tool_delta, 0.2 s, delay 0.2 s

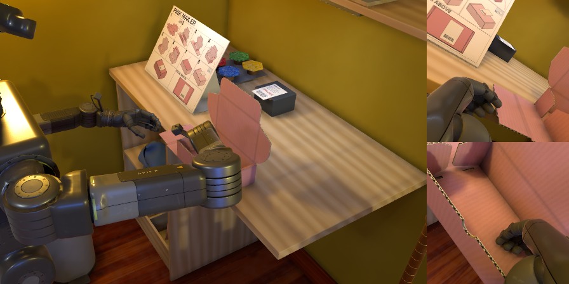R 28 874 1022, -10 99 -10, 58 14 80, 79, tips 15 -1 124, 21 94 125, 4 93 125, -13 95 122, -28 96 107. L -187 876 1284, 76 27 -59, -63 9 -77, 60, tips 15 -9 125, 21 -84 126, 4 -84 125, -12 -85 122, -27 -87 109. Base. Camera 1797, 2 58 81, 100 -4 0

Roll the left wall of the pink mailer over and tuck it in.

R500497518506501500508t500500500i500500500m502517501r500501500l500501500 L463510532500502499499t500500500i500500500m500501500l500500500 B500500500
